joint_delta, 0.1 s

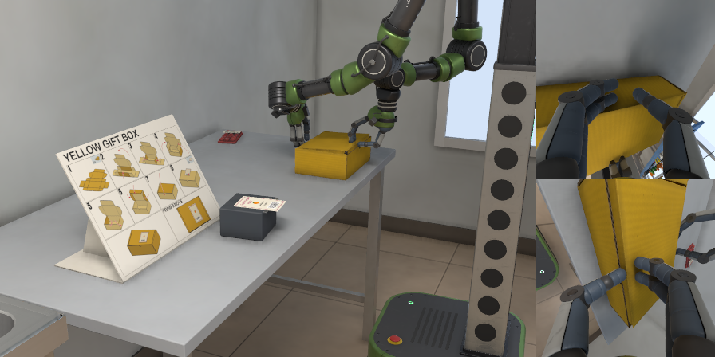R joints -56 -13 102 1 -89 59, 332 18 94, 63 -3 -77, 77 -5 63, 11, tips 0 -8 138, 12 20 146, -12 20 146. L joints -8 19 55 65 -82 82, 520 2 80, -12 -40 -91, -2 -92 40, 20, tips 0 19 145, 12 -18 146, -12 -18 147. Torso joints 768. Base. Camera -177 1975 632, 37 -88 -31, -92 -39 0

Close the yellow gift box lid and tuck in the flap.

R494498508501489505549t500450509i500501500m500499500 L500496507500500507499t500500500i500500500m500503499 T499 B500500500
